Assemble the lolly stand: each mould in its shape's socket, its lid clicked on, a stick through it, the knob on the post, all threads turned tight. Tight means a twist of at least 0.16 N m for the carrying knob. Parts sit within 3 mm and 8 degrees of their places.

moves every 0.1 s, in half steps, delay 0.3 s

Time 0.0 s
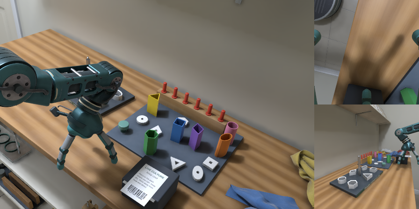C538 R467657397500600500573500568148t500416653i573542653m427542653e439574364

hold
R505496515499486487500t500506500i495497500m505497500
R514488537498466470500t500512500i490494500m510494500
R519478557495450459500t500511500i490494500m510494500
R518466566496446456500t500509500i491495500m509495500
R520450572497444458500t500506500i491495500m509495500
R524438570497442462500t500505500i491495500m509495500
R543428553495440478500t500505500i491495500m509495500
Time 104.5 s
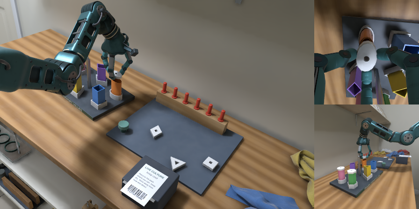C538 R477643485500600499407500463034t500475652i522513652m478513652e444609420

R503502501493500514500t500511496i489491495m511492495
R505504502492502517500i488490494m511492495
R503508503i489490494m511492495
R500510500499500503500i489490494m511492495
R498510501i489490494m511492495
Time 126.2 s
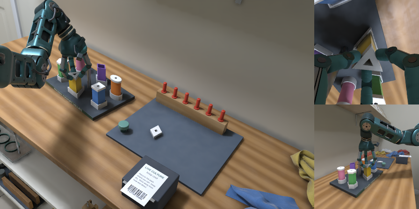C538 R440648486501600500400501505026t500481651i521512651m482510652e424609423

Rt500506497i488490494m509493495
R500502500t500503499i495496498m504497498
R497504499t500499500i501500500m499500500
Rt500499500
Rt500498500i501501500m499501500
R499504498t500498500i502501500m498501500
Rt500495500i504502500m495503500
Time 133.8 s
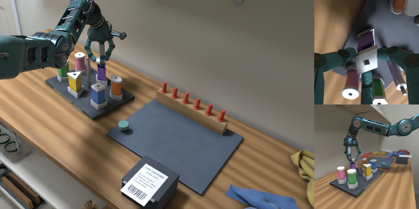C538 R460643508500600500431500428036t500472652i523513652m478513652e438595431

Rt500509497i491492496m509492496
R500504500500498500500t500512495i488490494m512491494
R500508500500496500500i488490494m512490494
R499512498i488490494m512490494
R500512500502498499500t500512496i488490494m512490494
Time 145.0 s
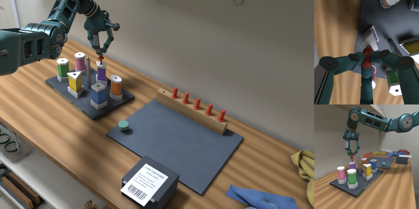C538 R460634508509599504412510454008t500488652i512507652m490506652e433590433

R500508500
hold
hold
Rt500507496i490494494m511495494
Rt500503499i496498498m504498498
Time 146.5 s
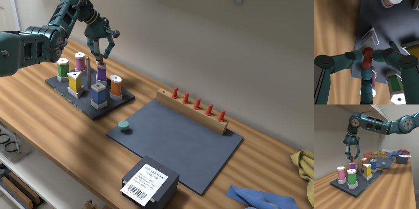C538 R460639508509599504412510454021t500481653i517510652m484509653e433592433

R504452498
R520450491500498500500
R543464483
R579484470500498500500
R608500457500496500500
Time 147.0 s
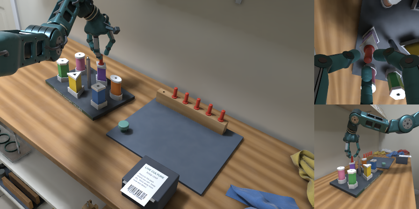C538 R461634508509599504412510454025t500479653i518511652m482510653e434591433

R623514451499496498500
R623518451501494497500
R621520452501492497500
R618522451502492499500
R620522450502492499500
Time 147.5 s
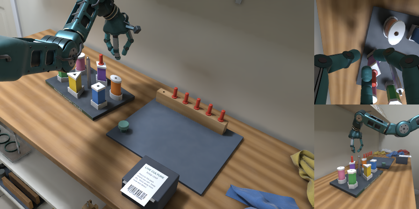C538 R482630499510599504413511452025t500479653i518511652m482510653e445597428

R620522450501494497500
R617522453501496497500
R610522456
R591516463502500499500
R570512471
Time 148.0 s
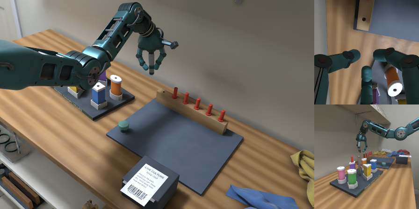C538 R514636486511599506417512446025t500479653i518511652m482510653e462602418

R539506485
R513502494
R500500500
hold
R500500500
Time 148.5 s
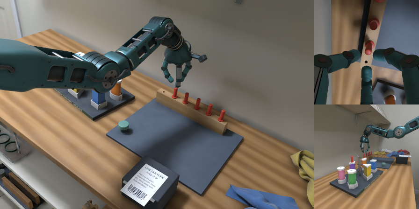C538 R535640477511599507417513445025t500479653i518511652m482510653e473598413

R500514500502502499500
R498530501
R498538501501502497500
R498540501
R499534498500500500500
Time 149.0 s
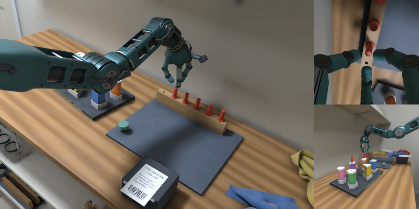C538 R535641477511599507417514446025t500479653i518511652m482510653e473599413

R500522500
R500510500
hold
hold
hold
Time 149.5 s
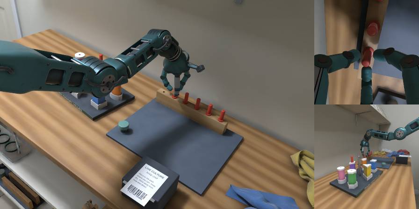C538 R535650477512599508417514446025t500479653i518511652m482510653e472601412

Rt500505500i496498500m505497500
hold
Rt500505500i496498500m505497500
Rt500505500i495497500m505497500
Rt500505500m505497500
Rt500505500i495497500m505497500
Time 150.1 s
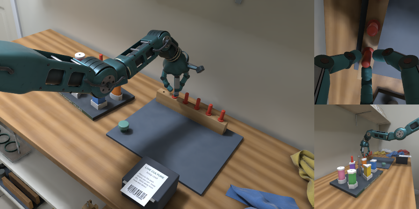C538 R535651477512599508417514447019t500483653i516509653m485509653e472602412

Rt500503498i497498498m504498497
Rt500506496i491495495m509495494
Rt500510494i486492491m514492490
Rt500511494m514492491
R500482500t500510495
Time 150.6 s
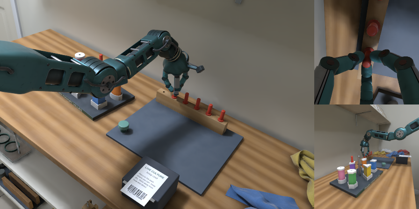C538 R535650477512599508417514447011t500487653i513507654m489506654e472602412

R500452500
R499428503
R493422505500498500500
R468430516500494500500
R428446536500486500500
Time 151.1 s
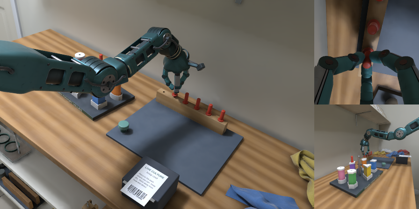C538 R535646477512599508417514447008t500488652i512507652m490506652e472601412

R396462552500480500500
R382472560498476501500
R377478563498474501500
R377482563500474500500
R379484562500474500500
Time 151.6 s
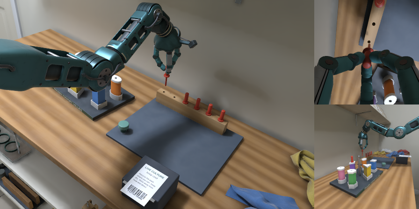C538 R522630484512599510422515439008t500488652i512507652m490506652e467600417

R379482564501474502500
R378482564501474502500
R377482563500476500500
R375486559500476500500
R374490555501476502500
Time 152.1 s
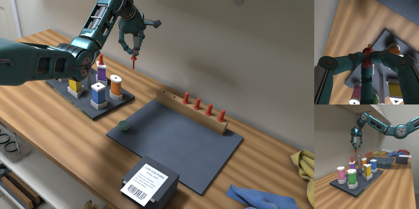C538 R490625501509599511439515423008t500488652i512507652m490506652e452599425

R373498549501476502500
R375502544500476500500
R387506536500478500500
R407510527501482502500
R439510516501488502500
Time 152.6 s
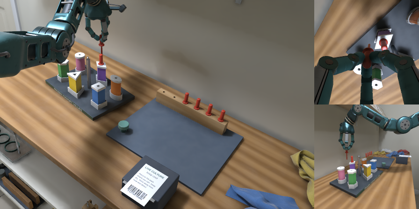C538 R456622517506599513457514411008t500488652i512507652m490506652e437591433

R473504508
hold
R502500499i486492491m513493492
hold
R500504500497500499500
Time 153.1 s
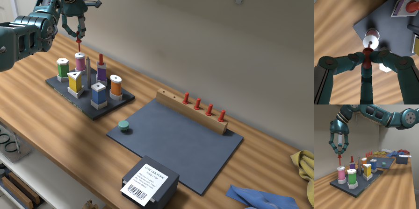C538 R436624524505599513470514406008t500488652i512507652m490506652e427586435

R501508502494500496500
R499512503492500497500
R498514501
R500514500
R502516499
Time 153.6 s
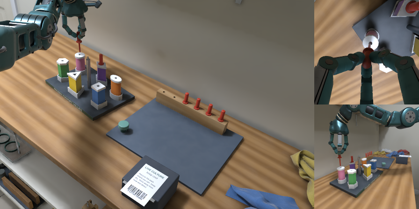C538 R436625524505599511470512405008t500488652i512507652m490506652e427584436

R502522499
R502534499
R500542500
R500542500
R500534500
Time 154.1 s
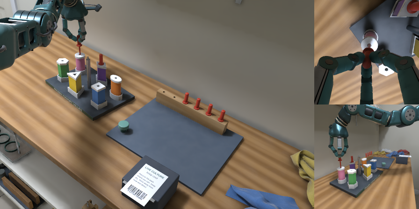C538 R436629524506599509470511405008t500488652i512507652m490506652e427583436

R500524500
R500512500
R500504500
hold
hold
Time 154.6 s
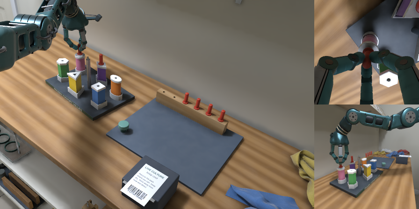C538 R436639524506599509470510405008t500488652i512507652m490506652e427585436

R500502500
hold
R500504500
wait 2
Rt500505498i493496497m507497497
Rt500499500i499500500m501500500
Ri501500500m499500500
Rt500498500i501501500m499501500
Rt500498500i502501500m498501500
Rt500497500i502501500m498501500
Rt500494500i505503500m494504500
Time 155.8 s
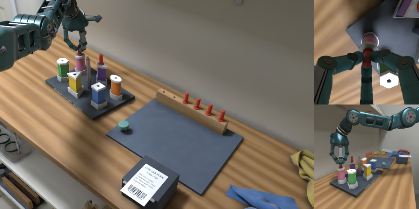C538 R436639524506599510470511405011t500486652i513508652m489507653e427585436

Ri504502500
hold
hold
R500486500
R500462500
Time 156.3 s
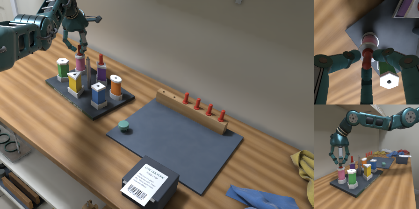C538 R436640524506599509470511405023t500480652i518510652m483510652e427585436

R509450496500502500500
R527456486500506500500
R556468473500512500500
R589480459500518500500
R610488447500522500500
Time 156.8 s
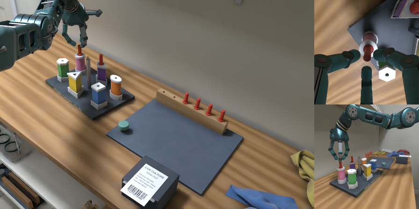C538 R437632523506599509469511406025t500479652i518511652m482510653e427585436

R619496443500524500500
R619502443500524500500
R619510442500526500500
R617514442500526500500
R618516444500526500500
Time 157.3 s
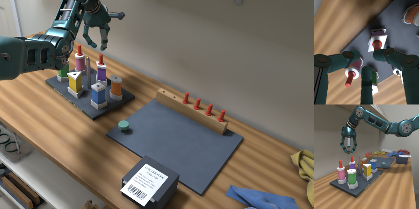C538 R462628511507599509452512413025t500479652i518511652m482510653e438596430

R618518444500528500500
R618518444502528499500
R618520444502528499500
R618518444502526499500
R617518442500526500500
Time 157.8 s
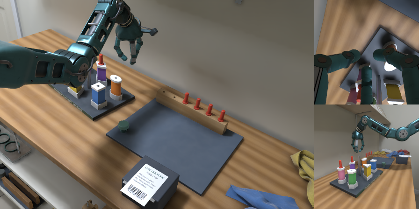C538 R493632495509599508433512427025t500479652i518511652m482510653e452603422

R617518442501526497500
R616518445501526497500
R610518447502524499500
R597514453502520499500
R582512462499516498500
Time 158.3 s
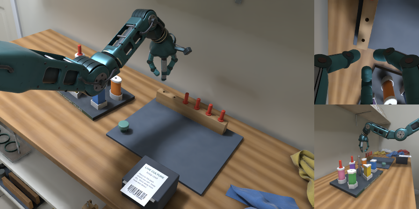C538 R524637479511599507417513446025t500479652i518511652m482510653e466603415

R556508473499510498500
R525502487
hold
R498500501
R498500501500502500500
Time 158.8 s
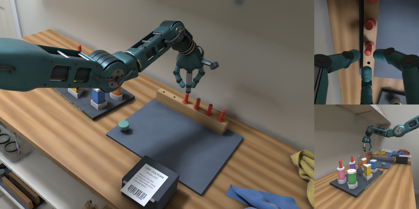C538 R546641469512599505410513458025t500479652i518511652m482510653e478596411

hold
hold
R499514503
R499528503502500499500
R499538503
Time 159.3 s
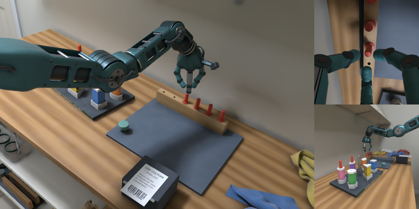C538 R545641469512599505410513459025t500479652i518511652m482510653e478596411

R500538500
R500532500
R500522500
R500512500
hold
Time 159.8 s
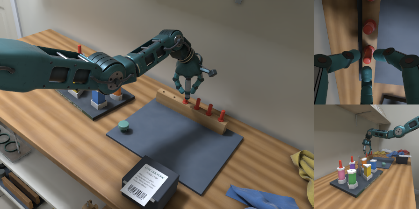C538 R545648469513599506410514459025t500479652i518511652m482510653e477597410

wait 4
R500498500
hold
hold
hold
Rt500504500i496497500m504497500
hold
Rt500504500m505497500
Rt500504500i495497500m505497500
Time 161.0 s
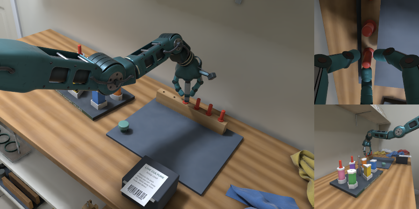C538 R545650469513599506410514459025t500479652i518511652m482510653e477598410

Rt500504500m505497500
Rt500504500i495497500m505497500
Rt500501500i499499499m501499499
Rt500504498i494496496m506496496
Rt500508496i489493493m511493493
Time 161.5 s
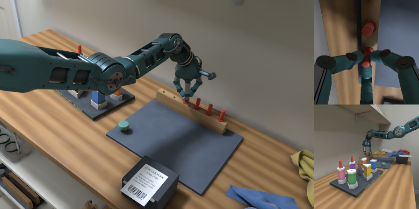C538 R545650470513599506410514459012t500485652i513507653m488507653e477597410

Rt500510494i485492491m515492491
R500484500i486492492
R499458498
R498434501
R496424502
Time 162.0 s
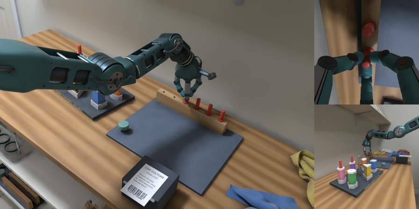C538 R545650470513599506410514459009t500487652i511507652m490506652e477597410

R476426506500504500500t500509496
R442438512500512500500
R408454519498518501500
R387466525498520501500
R377476528498522501500
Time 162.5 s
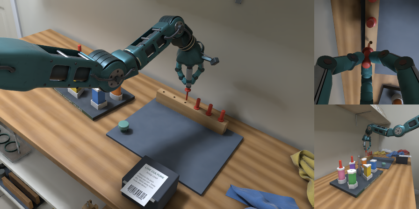C538 R544634470513599507409515460009t500487651i511507652m490506652e477596411

R376480526498524501500
R376480526498524501500
R376480526498522501500
R378486525498518501500
R384492524498514501500
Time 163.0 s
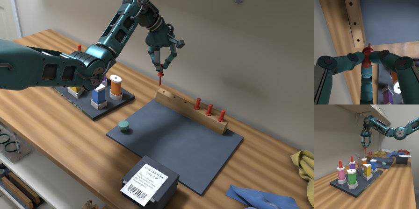C538 R515625476514599504404515478009t500487652i511507652m490506652e462601419

R399500523498510501500
R416508517
R444510511
R476506504
hold
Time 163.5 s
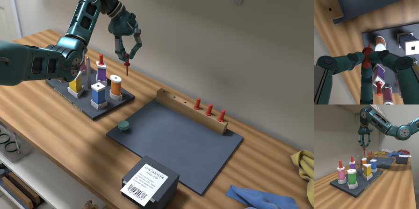C538 R485622483515599502401515492009t500487652i511507652m490506652e445601426

hold
R503506501499500507500
R503512501498500510500
R503514501499500507500
R500514500
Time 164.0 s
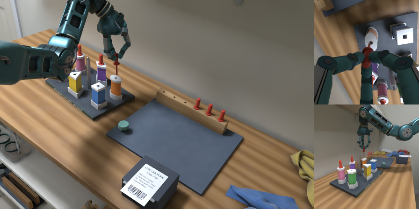C538 R478624484514599501401514493009t500487652i511507652m490506652e441602426

R500516500
R500518500
R500528500
R500540500
R500544500
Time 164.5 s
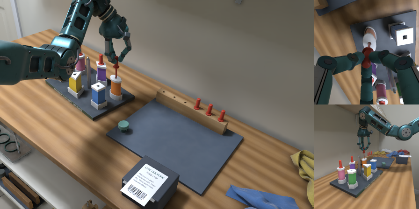C538 R478627485509600500401509493009t500487652i511507652m490506652e442602426

R500538500
R500528500
R500518500
R500510500
hold
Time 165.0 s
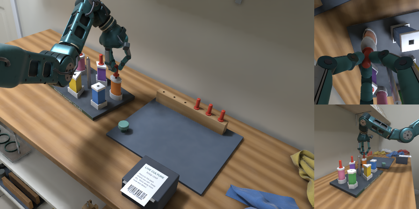C538 R478637485509600500401509493009t500487652i511507652m490506652e442606424

hold
Rt500505498i493496497m507496497
Rt500499500i499500500m501500500
Ri501500500m499500500
Rt500498500i501501500m499501500
Rt500498500i502501500m498501500
Rt500497500i502501500m498501500
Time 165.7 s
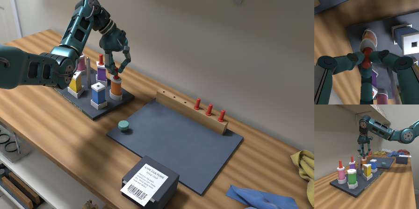C538 R478639485510600500401510493010t500486652i512507653m489506653e441606423

Rt500495500i505503500m494504500
hold
hold
hold
R500486500
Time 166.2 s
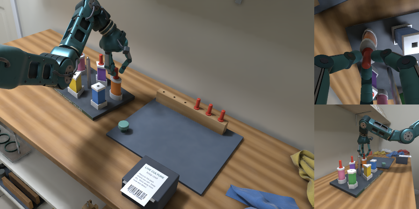C538 R478639485509600500401509493019t500481652i516509652m485509652e441607423

R500462500
R512448497502498499500
R531456491502494499500
R564476481500490500500
R597494473499488498500t500499501
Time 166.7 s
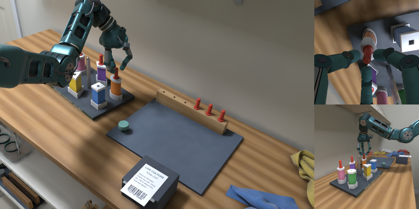C538 R478634485510600500401510492025t500480652i518510653m482511653e442605424

R621508467499484498500
R626518464501480497500
R626520463501478497500
R624520463501476497500
R624520465503476497500
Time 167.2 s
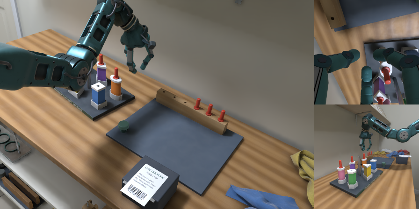C538 R500631478511599502402511481026t500479653i518510653m482511653e452605421

R624522465503476497500
R621520467503478497500
R616520467504482498500
R603516470502488499500
R585514476501492497500
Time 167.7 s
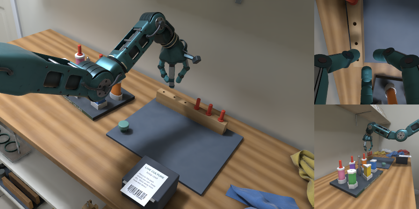C538 R533637468512599504409513461026t500479653i518510653m482511653e470605411

R557508486
R524504494
R504500500502500499500
hold
hold
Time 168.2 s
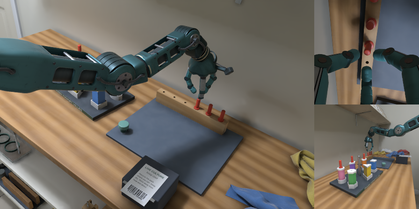C538 R555640462512599506413513453026t500479653i518510653m482511653e484594406

R499514503
R499528503
R499538503
R499540503
R500532500
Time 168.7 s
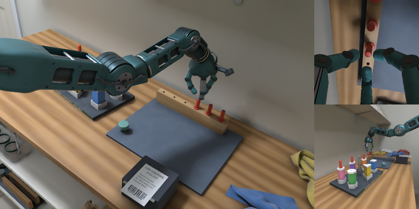C538 R555642462512599507413514453026t500479653i518510653m482511653e484594406

R500522500
R500512500
R500504500
hold
hold
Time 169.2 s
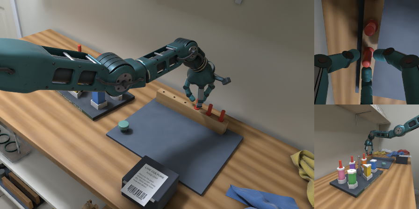C538 R555650462512599507413514453026t500479653i518510653m482511653e484595406

Rt500506500i495497500m505497500
hold
Rt500506500
Rt500506500i495497500m505497500
Rt500506500i495497500m505497500
Rt500506500i495497500m505497500
Rt500503498i496498498m504498498
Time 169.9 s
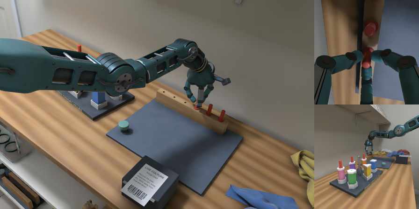C538 R555651462512599507413514453015t500484653i514508653m486508653e484595406

Rt500507495i491495494m509495494
Rt500511493i486492491m514492491
Rt500512494i485492491m514492491
R500482500
R500454500
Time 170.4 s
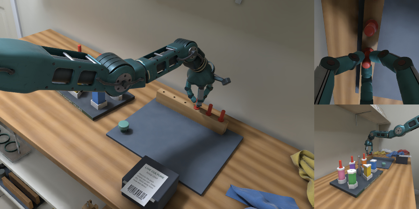C538 R555650462512599507413514453010t500487653i512507653m488507653e484595406

R498428501
R492416501500502500500
R470418507500504500500
R436434513500506500500
R401452519498506501500
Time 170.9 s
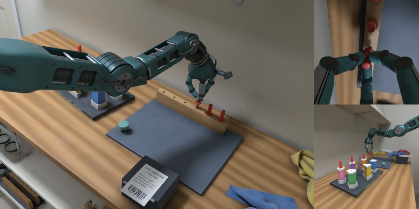C538 R555642462512599507413514453008t500488652i511506653m489506652e484594406

R377468523498506501500
R367478525498504501500
R366484524498504501500
R366488524
R364492524
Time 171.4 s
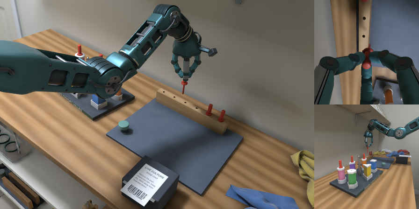C538 R536626466513599507411515458008t500488652i511506653m489506652e474601410

R365494526
R365494526498498501500
R364496524
R366498524498496501500
R367500525499496503500
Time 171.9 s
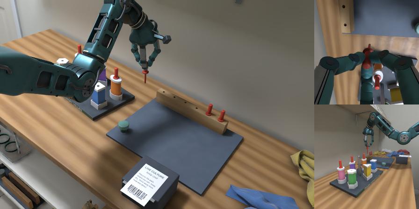C538 R501622473514599507410515459008t500488652i511506653m489506652e455610416

R367500525499496503500
R369500525498496501500
R374502522498496501500
R389506520
R411512517
